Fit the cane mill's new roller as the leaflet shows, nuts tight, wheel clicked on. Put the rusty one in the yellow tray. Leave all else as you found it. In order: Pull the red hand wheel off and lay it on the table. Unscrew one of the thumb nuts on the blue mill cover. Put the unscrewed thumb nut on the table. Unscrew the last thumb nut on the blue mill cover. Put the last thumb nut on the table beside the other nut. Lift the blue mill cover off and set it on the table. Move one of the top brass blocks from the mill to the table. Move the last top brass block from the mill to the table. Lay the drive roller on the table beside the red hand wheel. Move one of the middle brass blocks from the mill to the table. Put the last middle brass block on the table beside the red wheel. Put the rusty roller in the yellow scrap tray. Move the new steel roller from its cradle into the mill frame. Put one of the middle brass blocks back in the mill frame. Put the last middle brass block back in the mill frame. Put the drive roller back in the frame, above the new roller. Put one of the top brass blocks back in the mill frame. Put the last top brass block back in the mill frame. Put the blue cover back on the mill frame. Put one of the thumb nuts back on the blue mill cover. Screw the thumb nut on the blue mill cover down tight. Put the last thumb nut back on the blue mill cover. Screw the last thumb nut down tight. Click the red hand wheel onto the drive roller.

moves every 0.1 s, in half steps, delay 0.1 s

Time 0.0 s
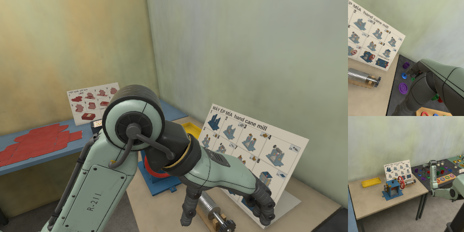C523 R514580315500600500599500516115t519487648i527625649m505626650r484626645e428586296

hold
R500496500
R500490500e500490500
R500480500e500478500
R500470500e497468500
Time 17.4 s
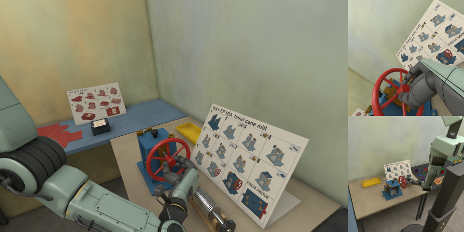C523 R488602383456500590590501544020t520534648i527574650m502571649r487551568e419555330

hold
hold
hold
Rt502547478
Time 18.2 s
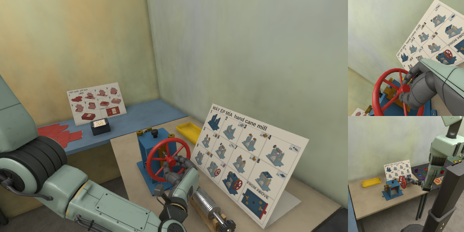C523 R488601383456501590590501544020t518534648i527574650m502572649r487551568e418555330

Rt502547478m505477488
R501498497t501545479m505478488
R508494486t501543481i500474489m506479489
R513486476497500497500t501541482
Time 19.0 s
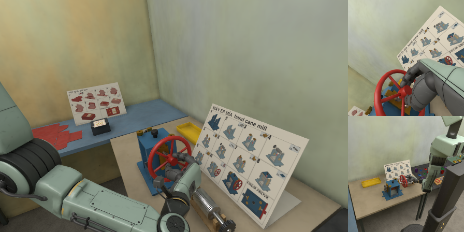C523 R490595381456509589590500544016t501535645i531563647m510577651r487551568e414556330

R495448515486502490500t522536488m498474488
R494442519483502489500t521537487i497490496m499474487
R493438522483500487500m499475488
R492434524480500486500t516538486i497486494
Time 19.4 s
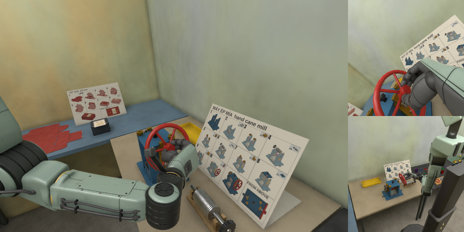C523 R489585385458524587590498544021t511533647i531569649m510577651r487551568e404558333

R489430529479502484500
R489428534477502485500
R488426543475500484500
R485426552472500481500
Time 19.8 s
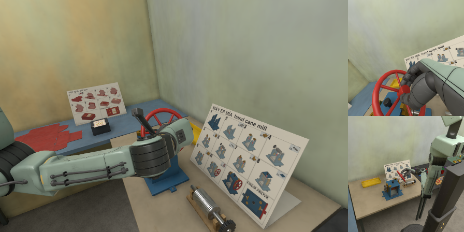C523 R487570392462544581590496544022t515532648i531570649m511576650r487551568e397558335

R479440565470502481500t512539485i496484493m496477488
R475458577470502483500
R473478584476502486500
R475494584479502489500
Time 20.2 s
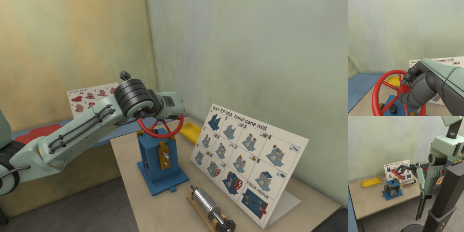C523 R482560407471567568590494544021t521532648i530571649m507573649r487551568e395558335

R475502582477500489500t504540485i497482493m500482491
R475506582477500489500
R475508582477502489500t501540485
R475510584477502489500
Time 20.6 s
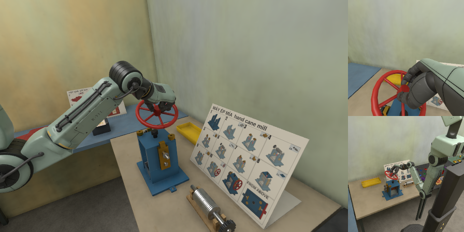C523 R477562424477580555590495544021t524532649i530572650m506572649r487551568e397558338

R474512586475500490500
R473512589475500490500t500539485
R472512591473500491500
R471516596472500489500
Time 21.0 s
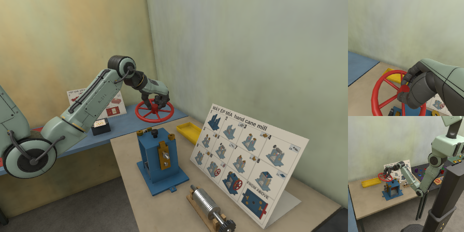C523 R471566443485591538590497544021t523532649i530572649m506572649r487551568e403557346

R472528598472500487500
R473544595472500489500t500539485m501481490
R479562587475502490500
R484574574479502490500
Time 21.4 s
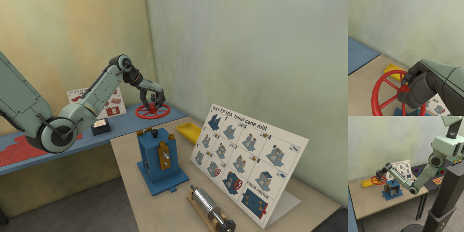C523 R466574463493598517590499544021t522532649i530572649m507573649r487551568e408553364

R492586560485500493500t499539485m500481490
R497592550488500496500
R499598539490500497500
R505598530494500496500
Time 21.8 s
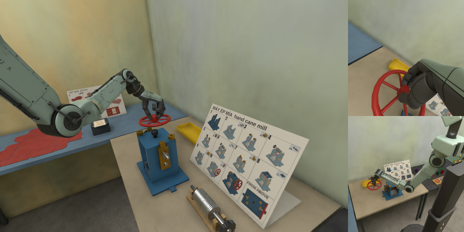C523 R464594476498600504590500544022t518532649i530571649m509574650r487551568e409548376

R506596521497500497500i498483494m498479489
R508592516497500499500
R508586510
R508576505
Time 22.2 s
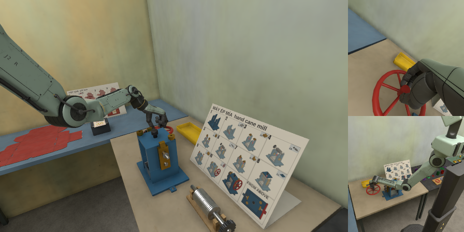C523 R465615482499600500590501544021t516532648i532570649m508575650r487551568e410544384

R510570503t506538485i496485494m499477488
R509556501
R506542498
R503522497
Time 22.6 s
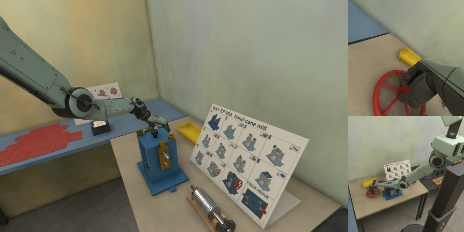C523 R466629483499600500590501544021t517532648i531570649m506575650r487551568e413540390

hold
hold
R501500497
R501500497497500499500 E499501
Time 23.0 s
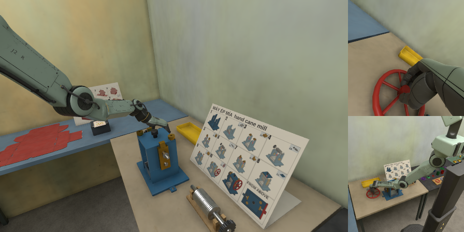C523 R467631483499600501590500544021t517533648i531570649m506575650r487551568e414539392

E484514
E456537
Rt506538485 E428561
E415572
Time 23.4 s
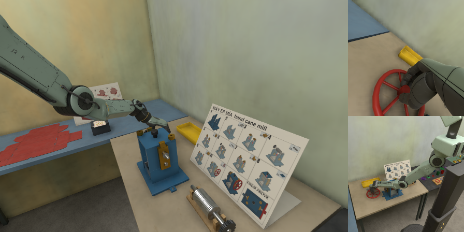C523 R467631483500600500590500544021t517533648i531570649m506575650r487551568e414538392

E424565
E451542
hold
hold
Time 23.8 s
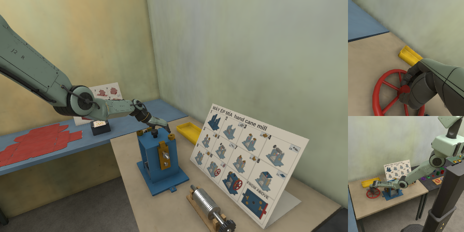C523 R467631482500600500590500544021t517533648i531570649m506575650r487551568e414538392

hold
hold
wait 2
R500502500500502500500t504528491i497489496m501483492
Rt501508498i499497499m501495498
